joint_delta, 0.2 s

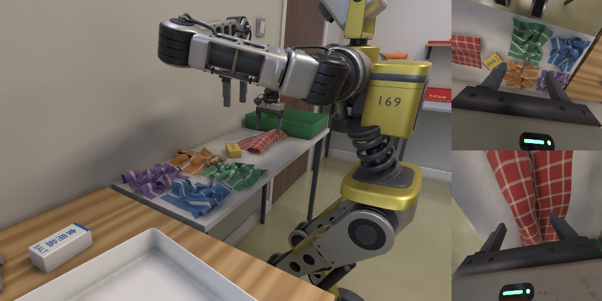R joints 101 55 -118 110 -92 69 -38, 417 -251 70, 4 0 -100, 100 4 4, 90. L joints 104 35 -84 116 -73 98 -95, 352 96 252, 0 0 -100, -4 100 0, 79. Torso joints 338. Base. Camera -150 805 413, 57 -74 -35, -79 -61 1

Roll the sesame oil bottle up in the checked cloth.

R503543491573399462564500 B500500500
